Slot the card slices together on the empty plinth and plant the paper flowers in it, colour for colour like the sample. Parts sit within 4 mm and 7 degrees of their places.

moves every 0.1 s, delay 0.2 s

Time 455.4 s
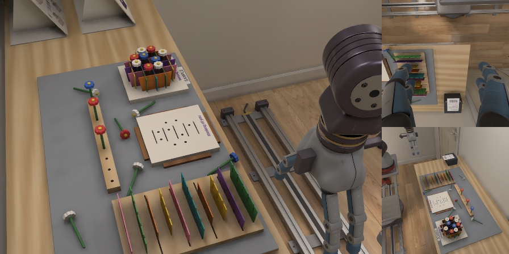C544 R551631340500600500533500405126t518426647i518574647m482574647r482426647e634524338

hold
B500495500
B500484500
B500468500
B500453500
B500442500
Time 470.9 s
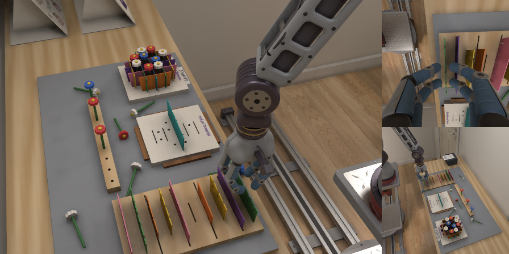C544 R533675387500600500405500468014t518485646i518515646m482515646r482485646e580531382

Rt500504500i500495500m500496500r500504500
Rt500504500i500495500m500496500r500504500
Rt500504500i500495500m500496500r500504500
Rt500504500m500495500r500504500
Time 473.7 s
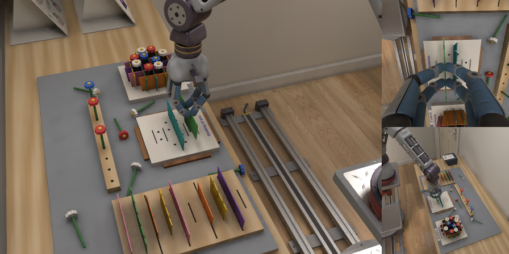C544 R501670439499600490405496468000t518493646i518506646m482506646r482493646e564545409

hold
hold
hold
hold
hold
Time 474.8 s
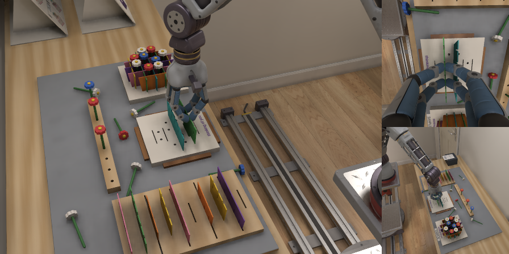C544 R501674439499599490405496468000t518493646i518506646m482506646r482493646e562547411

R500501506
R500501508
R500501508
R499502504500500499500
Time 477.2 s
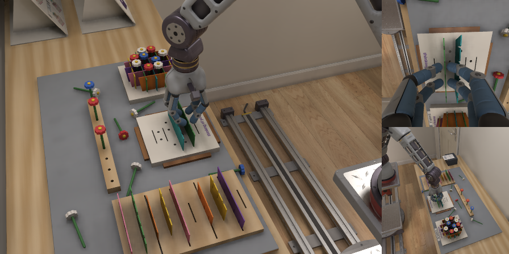C544 R500677440499600499405499468009t518487646i518512647m482512646r482487646e560548410

hold
R500499500
R499490498
R497481492t500499500i500501500m500501500r500499500
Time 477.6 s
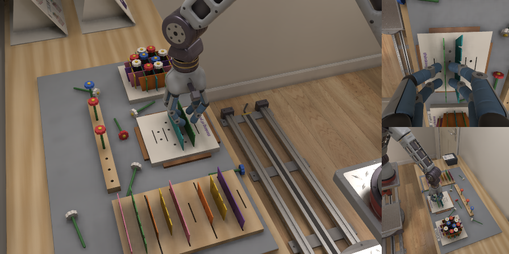C544 R500677440499600499405499468012t518486646i518514647m482514647r482486647e560548410

R492479476
R486485459501500500500
R482491445
R481496440
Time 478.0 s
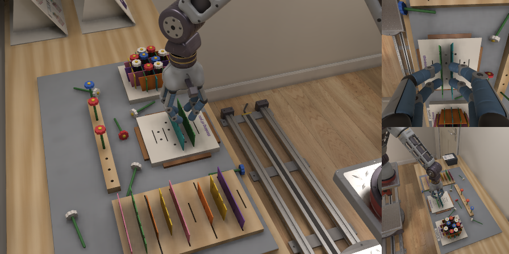C544 R498671434499600499405499468013t518485646i518514647m482514647r482486647e562545406

R480498437
R480499437
R480498437500500500500
R480499438
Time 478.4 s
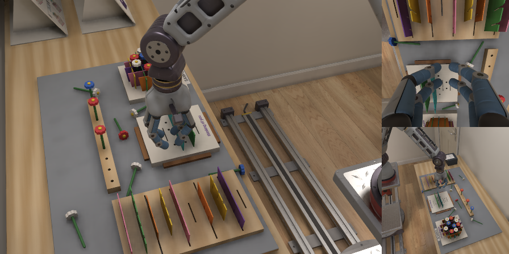C544 R491669410499600500405499468014t518485646i518515647m482515647r482485647e560543394

R479499438
R480499440
R482501445
R485505454500500500500
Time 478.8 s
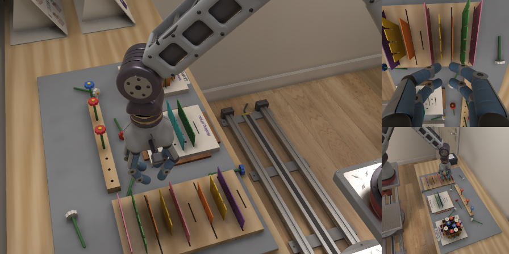C544 R483669385499600500405500468014t518485646i518515647m482515647r482485647e556545382

R490511470
R496513485
R498510496
hold
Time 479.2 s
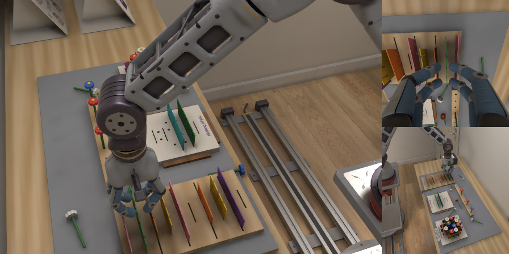C544 R478671369500600501405500468014t518485646i518515647m482515647r482485647e551548373

hold
hold
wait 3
R501507500
R501513500t500501500i500498500m500498500r500502500
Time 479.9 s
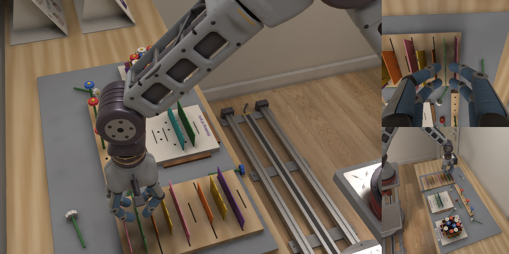C544 R478673368499600500405500468014t518485646i518515647m482515647r482485647e550549373

R501515500t500504500i500495500m500495500r500505500
R500511500499500500500r500505500
R500506500t500504500i500495500m500495500r500505500
Rt500504500i500495500m500495500r500505500
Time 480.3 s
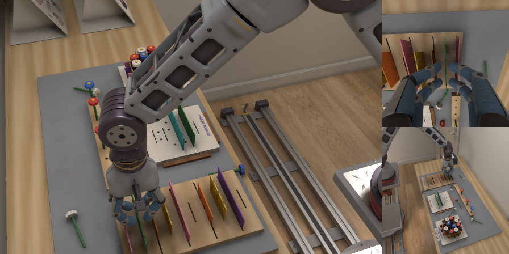C544 R478677368500600500405500468011t518486646i518513647m482513647r482487647e548551373

Rt500504500i500495500m500495500r500505500
Rt500504500i500495500m500495500r500505500
Rt500501500i500499499m500498499r500502499
Rt500504498i500493496m500492496r500508496
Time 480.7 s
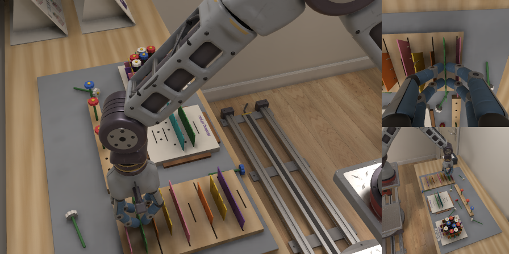C544 R478678368500600499405499468000t518491646i518508647m482508647r482492647e547551373

Rt500508496i500487493m500486493r500514493
Rt500511494i500483491m500483491r500518491
Rt500510495i500484492
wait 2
R500491500
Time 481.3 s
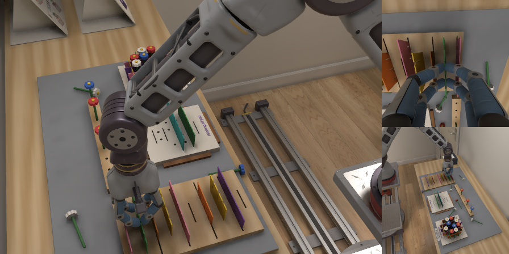C544 R478678368500600499405499468000t518493646i518506646m482506646r482494647e547551373

R500480500
R501468502
R501463508
R504470527499500500500
R507483546498500500500
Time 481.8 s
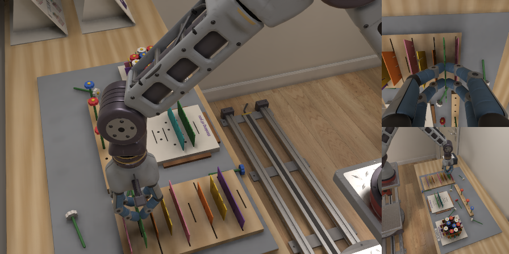C544 R478672368500600499405499468000t518493646i518506646m482506646r482494647e551548373

R510494559498500500500
R510498562498500500500
R510500563498500500500
R510500563498500500500
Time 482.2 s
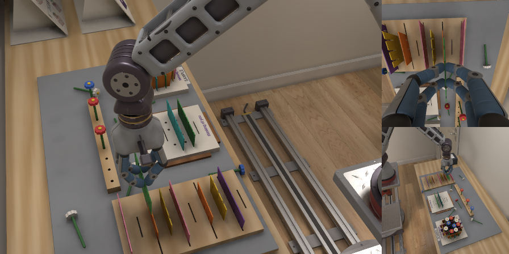C544 R480663384499600497405498468000t518493646i518506646m482506646r482494647e556544381

R510500562498500500500
R510500562498500500500
R510500561498500500500
R510502557498500500500
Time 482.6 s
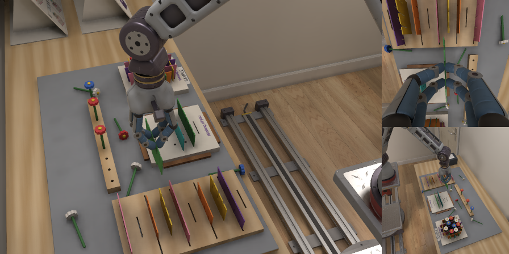C544 R484663409499600494405497468000t518493646i518506646m482506646r482494647e558544394

R507513543498500500500
R504523527
R501525512
R501519504
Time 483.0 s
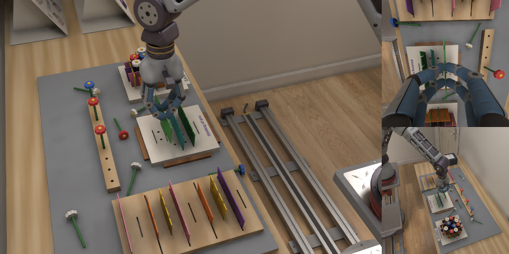C544 R488664431499600490405496468000t518493646i518506646m482506646r482494647e558547405

R500511500
hold
hold
hold
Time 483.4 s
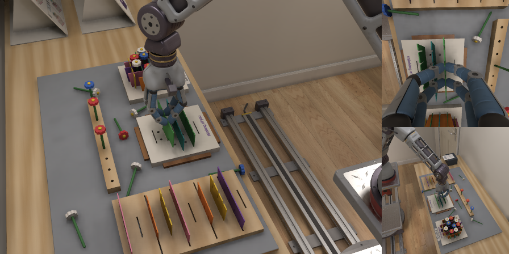C544 R488673435499600490405496468000t518493646i518506646m482506646r482494647e555551409

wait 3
R500502500501500499500
R499505500
R499506500
R500505501
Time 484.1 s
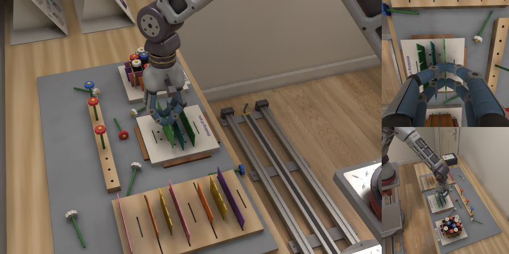C544 R488673435500600491405497468000t518493646i518506646m482506646r482494647e555551408

R500502503
R500501506i500485493r500517491
R500501508
R500501507
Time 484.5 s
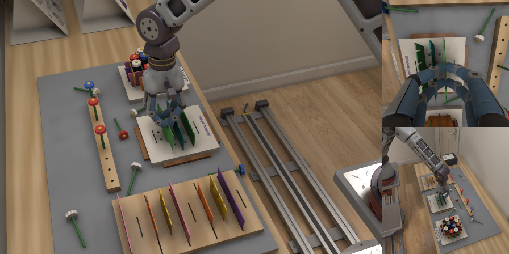C544 R488675435500600491405497468000t518493646i518506646m482506646r482494647e554552409

R499502504500500499500
R498502501501500498500
R498504498503500498500
R498505496505500499500
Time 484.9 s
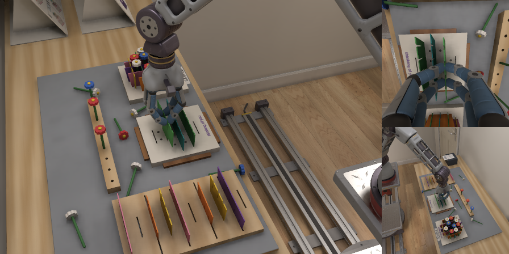C544 R488675438501600491405498468000t518493646i518506646m482506646r482494646e553553410

R500505495506500500500
R501504496506500501500
R501502497504500501500
hold
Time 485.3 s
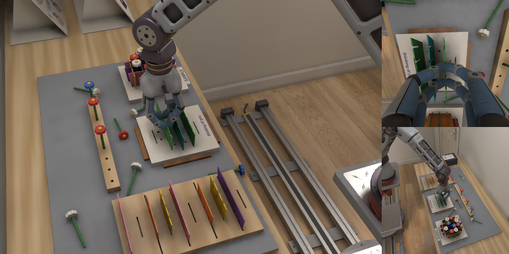C544 R487677436502600498405501468000t518493646i518506646m482506646r482494646e552554408

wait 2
Rt500505498i500493497m500492496r500509496
Rt500501500i500499500m500499500r500501500
Rt500499500i500501500m500501500r500499500
hold
Rt500499499i500501499m500500499r500499499
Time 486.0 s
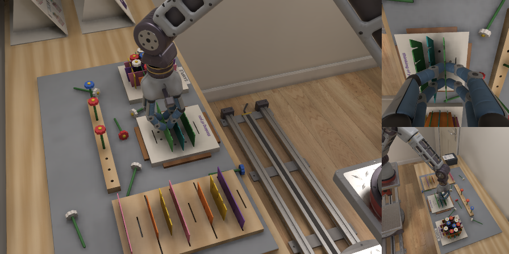C544 R487677436501600501405501468000t518492646i518507647m482508647r482493647e552553407

Rt500499499m500501499
Rt500495500i500505500m500505500r500495500
Ri500505500m500506500r500493500
Rr500495500
Ri500503500m500502500
hold
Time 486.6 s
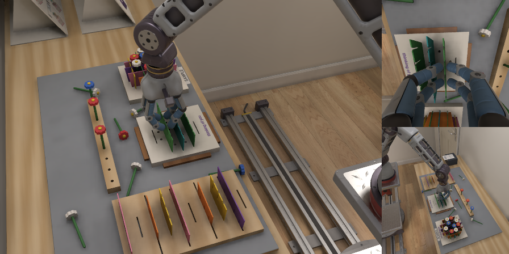C544 R487677436501600500405501468008t518487646i518511646m482512646r482488646e552553407

hold
R502490498
R505480493t500499500i500501500m500501500r500499500
R513478478
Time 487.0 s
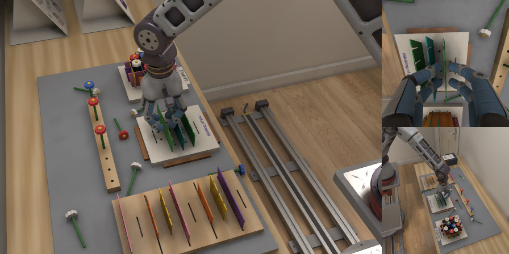C544 R487677436501600500405501468012t518486646i518514646m482514646r482486646e552553407

R521485463
R528491451500500500500
R531495446
R533498443
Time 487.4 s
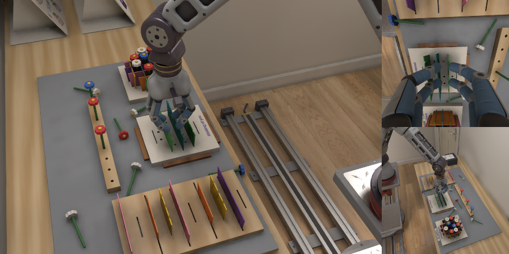C544 R493670426501600501405501468013t518485646i518515646m482515646r482485646e558546401

R533498443
R533498443499500501500
R532498445
R529501450
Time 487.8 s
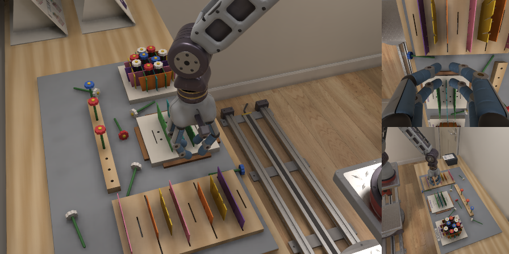C544 R507669403500600501405501468013t518485646i518515646m482515646r482485646e568538390

R524505458
R516510473
R508513487
R502510496
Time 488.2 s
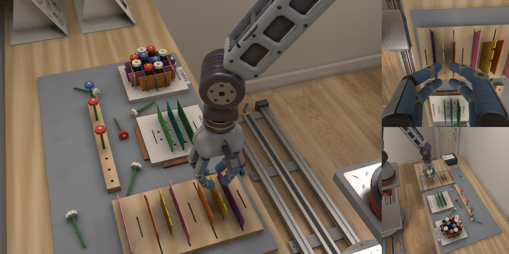C544 R518670384499600501405499468013t518485646i518515646m482515646r482485646e576533381

hold
hold
hold
hold
hold
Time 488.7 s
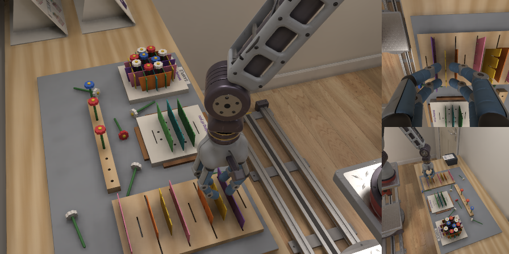C544 R519673382499600500405500468013t518485646i518515646m482515646r482485646e574534379

hold
R499507500
R499513500t500501500i500499500m500499500r500501500
R499516500t500504500i500496500m500496500r500504500
R500512500
R500507500t500504500i500496500m500496500r500504500
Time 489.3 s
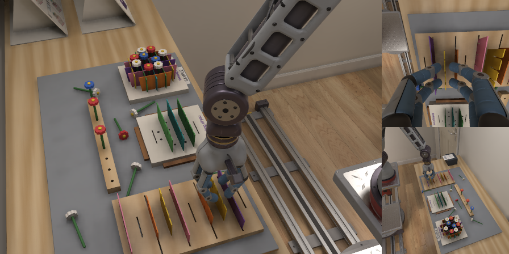C544 R519676382500600500405500468013t518486646i518514646m482514646r482485646e572535380

Rt500504500i500496500m500496500r500505500
R500500500t500504500i500496500m500496500
Rt500504500i500496500m500496500r500505500
Rt500504500i500496500m500495500r500505500
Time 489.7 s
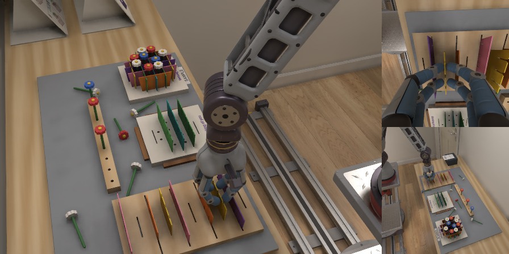C544 R519679382500600500405500468002t518491646i518510646m482510646r482490646e569536380

Rt500501500i500497499m500497499r500503499
Rt500505497i500491495m500491495r500509495
R500501500t500509495i500485492m500485492r500514492
Rt500511494i500485492m500485492r500515492
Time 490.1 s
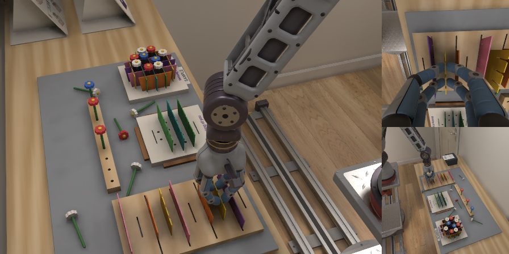C544 R519678382499600500405500468000t518493647i518508647m482508647r482493647e569536380

Rt500510495i500486493
hold
R500495500
R500485500
R499480509
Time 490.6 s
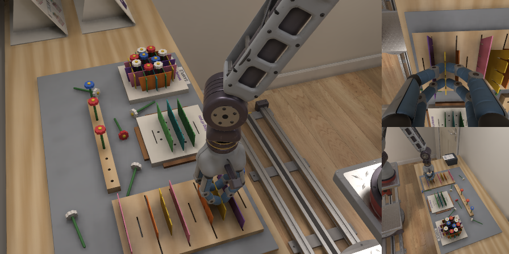C544 R519679382500600500405500468000t518494646i518507646m482507646r482494646e569536380

R496481525499500500500
R492488543498500500500
R490493555497500500500
R489498562497500500500
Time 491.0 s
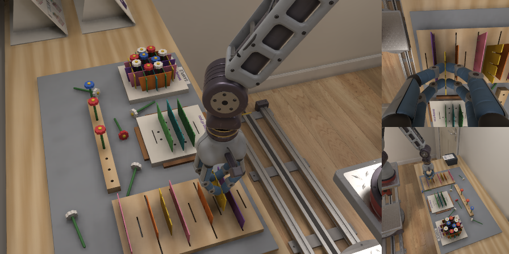C544 R518672386499600500405499468000t518494646i518507646m482507646r482494646e574534381

R489499565497500500500
R489499566498500500500
R488499566498500500500
R489499561498500500500
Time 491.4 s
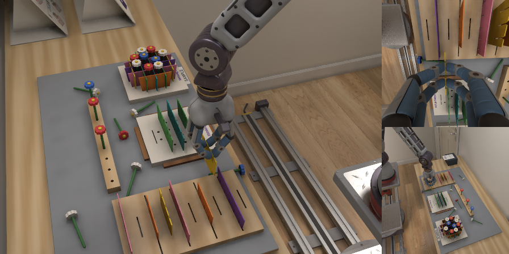C544 R514670410499600495405498468000t518494646i518507646m482507646r482494646e572536393

R490501555498500500500
R493503542
R495508526
R498509512
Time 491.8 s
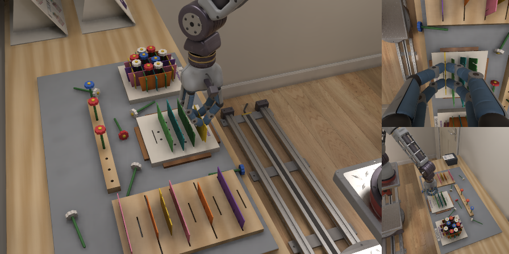C544 R509670434500600491405497468000t518494646i518507646m482507646r482494646e568542406

R499506504500500501500
R500501501
hold
hold
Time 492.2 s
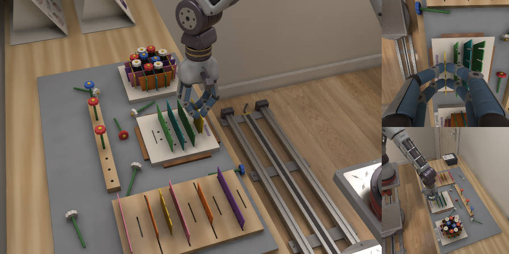C544 R508673442499600491405496468000t518494646i518507646m482507646r482494646e565545411

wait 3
R500502500500499499500
R500505499499499498500
R500506499
R500505500
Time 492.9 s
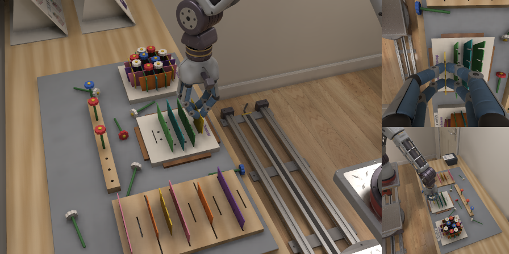C544 R508673442499600491405497468000t518494646i518507646m482507646r482494646e565545411

R500502503
R500501506
R500501508
R500501508
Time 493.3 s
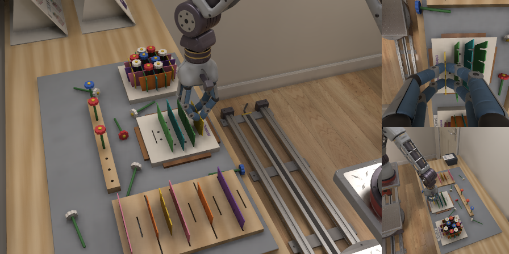C544 R508675442500599490405497468000t518494646i518507646m482507646r482494646e564546412

R499501505500499499500
R498502501501499498500
R497504498503500498500
R498505496506500499500
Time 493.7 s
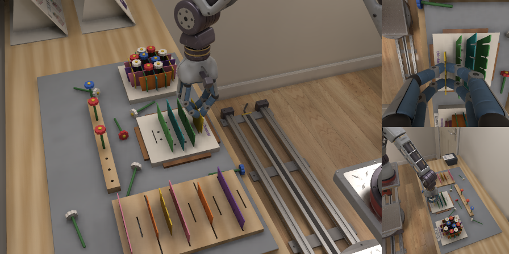C544 R508675445501599490406498467000t518494646i518507646m482507646r482494646e564547414

R500505496507500500500
R501504496506500501500
hold
R500501499501500501500
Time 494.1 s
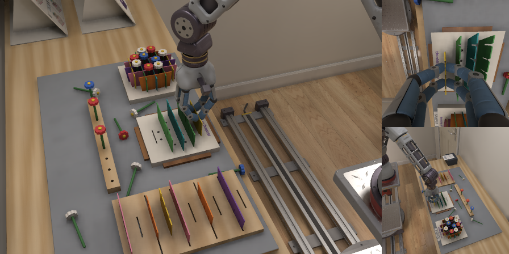C544 R507677443502600497406501467000t518494646i518507646m482507646r482494646e562547412

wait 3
Rt500505498i500493497m500493497r500507497
Rt500499500i500499500m500499500r500501500
Ri500501500m500501500r500499500
hold
Rt500500499i500501499m500501499r500499499
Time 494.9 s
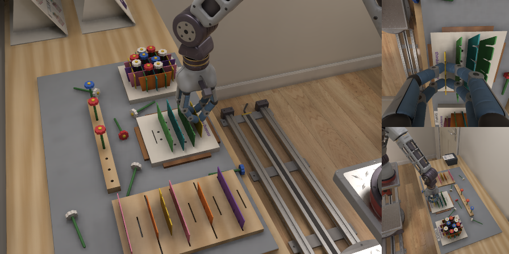C544 R507678443501600499406501467000t518493646i518507646m482507646r482493646e562547411

Rt500499500i500501500
Rt500496500i500504500m500504500r500496500
hold
Rt500497500
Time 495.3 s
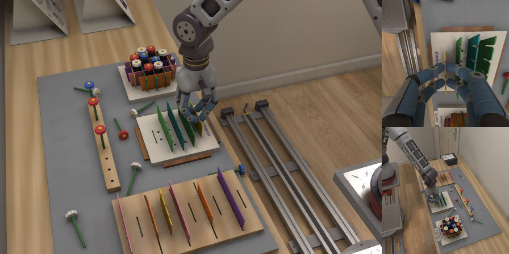C544 R507678443501600499406501467001t518492646i518509646m482509646r482491646e562547411

Rt500498500m500502500r500498500
Ri500501500r500498500
Rt500499501i500501501m500502501
Ri500501501
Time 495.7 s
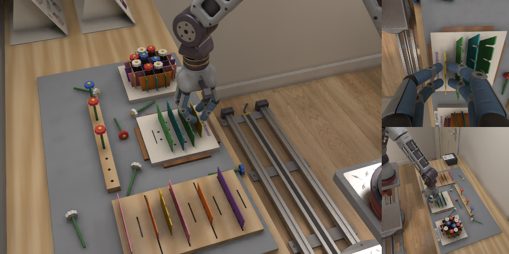C544 R507678443501600499406501467009t518488646i518512646m482512646r482488646e562547411

hold
Rt500499500
R500499500
R500490498
R498481493t500499500i500501500m500501500r500499501
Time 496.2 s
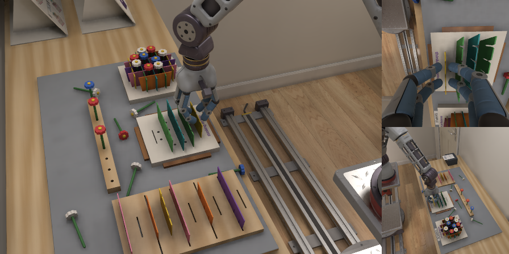C544 R507677443501600499406501467011t518487647i518514647m482514647r482486646e562547411

R495479477
R491484461
R488490447
R486495441500501501500
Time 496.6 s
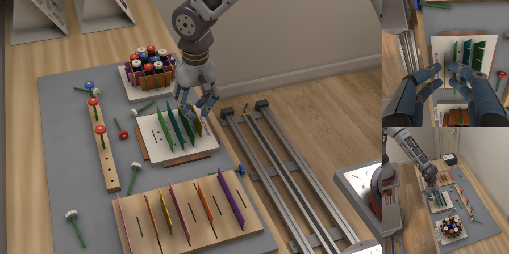C544 R506672440501600499406501467013t518485647i518514647m482514647r482486647e565544407

R486499438
R485498438
R485498439500500500500
R486498439
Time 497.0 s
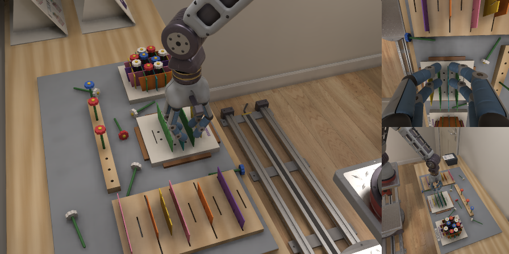C544 R501669417500600500405500468013t518485647i518514647m482515647r482485647e565540395

R486499439
R486499440500500501500
R487502446
R490506456
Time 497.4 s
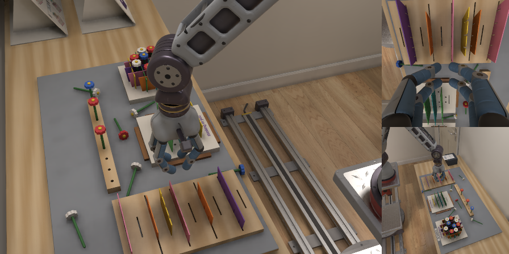C544 R496668392500600500405500468013t518485647i518514647m482515647r482485647e563540384

R493511472
R497513486
R499510496
hold
